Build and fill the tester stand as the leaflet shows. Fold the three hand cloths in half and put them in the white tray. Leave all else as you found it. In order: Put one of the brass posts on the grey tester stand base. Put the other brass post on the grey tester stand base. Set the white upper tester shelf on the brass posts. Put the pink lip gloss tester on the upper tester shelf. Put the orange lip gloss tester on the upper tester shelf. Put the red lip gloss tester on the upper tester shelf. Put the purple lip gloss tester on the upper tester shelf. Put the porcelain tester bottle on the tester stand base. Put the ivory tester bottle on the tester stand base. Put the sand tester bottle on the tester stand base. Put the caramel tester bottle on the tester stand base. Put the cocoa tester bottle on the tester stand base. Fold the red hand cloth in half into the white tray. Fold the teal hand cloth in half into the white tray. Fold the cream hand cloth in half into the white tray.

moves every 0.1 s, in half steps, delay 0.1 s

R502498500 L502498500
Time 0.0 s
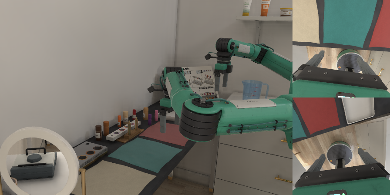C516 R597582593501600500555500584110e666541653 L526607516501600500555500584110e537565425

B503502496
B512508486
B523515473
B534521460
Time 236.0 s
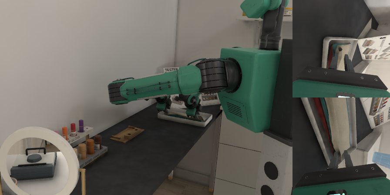C516 R579633634541570558531429563020e626545638 L534633657532571563531429563020e473576542

R492480485 L495478481
R489476480 L493476479
R487472478 L489472476
R487472478 L491470476
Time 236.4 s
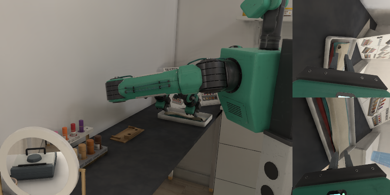C516 R576627629541570558531429563020e624543636 L532627652532571563531429563020e470573538

R492480483 L494478483
R497490492 L499490492
hold
hold
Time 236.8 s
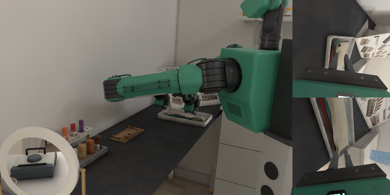C516 R575626628541570558531429563020e623542635 L531625651532571563531429563020e469572536

R504500501500500502480 L502498498500500502480
R506498503493500503500 L506498503495500503500
R509498509487500506500 L508500511489500506500
R514498516480500511500 L511500520480502509500
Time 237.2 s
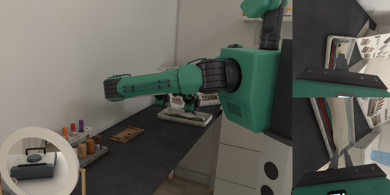C516 R576626629539575554533434568008e626542637 L532626652530575559533434567000e470571539

R519500523476500513500 L515498524476502513500
R519500523476500515500 L515500522474500514500
R515502520476500513500 L513502520474500514500
R512506516476500513500 L512506516476500513500
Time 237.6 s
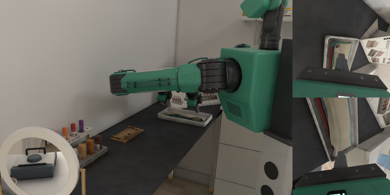C516 R579626634532586541538449577000e640541644 L534626657524586545539449577000e475567552

R510514514478502511500 L510512514478500513500
R510516514480500511500 L508516513480500511500
R510516514480500511500 L508516513480500511500e533490549
R507516509482500510500 L507516507482500510500e530490543
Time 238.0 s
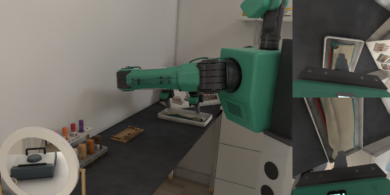C516 R580630637525593526542465584000e650545648 L535629660516594531542465584000e482565563

R504516503487500508500 L506514503487500508500
R503514496489500506500 L501516496489500506500
R499514492491500505500 L499514494491500505500
R497516492493500503500 L497514492493500505500
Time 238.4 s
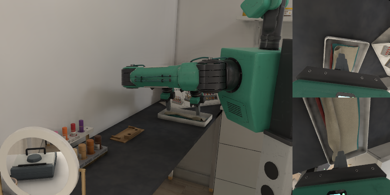C516 R580633637520596518544475586000e654549649 L535633660512597522543475587000e485565567

R497514492493500503500 L497514490495500503500
R497512490495500503500 L497512490495500503500
R497510490495500503500 L496510489495500503500
R496508489496500501500 L497508490495500503500
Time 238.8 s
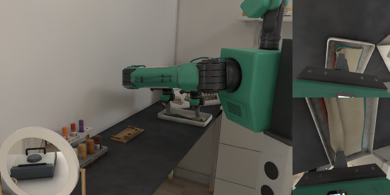C516 R579636635518597514544480587000e655551649 L535636658509598518544479587000e486565568

R497508490496500501500 L496508489496500501500
R497508490 L497508490
R499508492498500502500 L497508492498500502500
R497506492 L499506492
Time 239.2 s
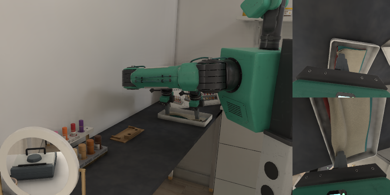C516 R578638633517598511544482588000e654553649 L534638657508598516544482588000e486566567

R499506494 L499504494
R499506494 L499504494
R499504494 L499504494
hold
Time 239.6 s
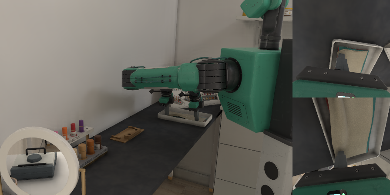C516 R578640632517598511544482588000e653554648 L533639655508598516544482588000e485567567

hold
L502500498
hold
L502498498
R500492498 L500492498
R501484496 L500484498
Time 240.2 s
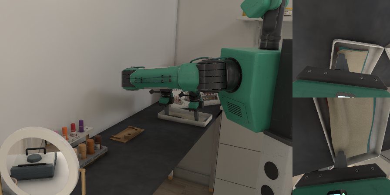C516 R578640632517598511544482588000e653554648 L533639655508598516544482588000e485567566

R501478496 L501478496
R501476496 L501476496
R501474496 L501474496
R501472496 L499472496
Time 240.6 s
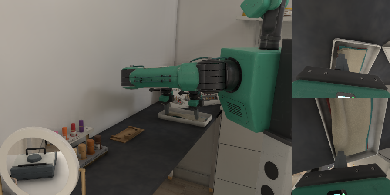C516 R577635631517598511544482588000e653552648 L533635655508598516544482588000e484565566

R499468494502500500500 L499466494e494480497
R499464492 L499462492502500498500
R499464492502500498500 L499464492504500499500
R499470494502500498500 L499470494
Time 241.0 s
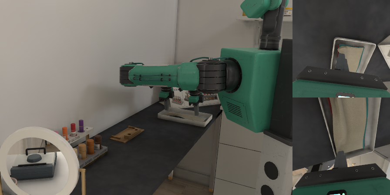C516 R577629630517598512544481588000e653548648 L532628654509598517544481588000e482561564

R499478494502500498500 L499478496
R501486496 L499486496500500498500
R500492498 L500492498
L502496498
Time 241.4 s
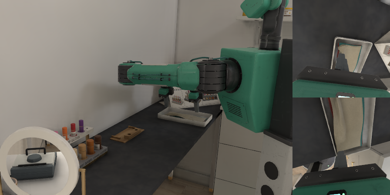C516 R577625629518597513544480587000e652546648 L532624653510598518544480587000e481560563

hold
hold
R507492495500500500540 L508498499
R513484492500500502540 L514500500
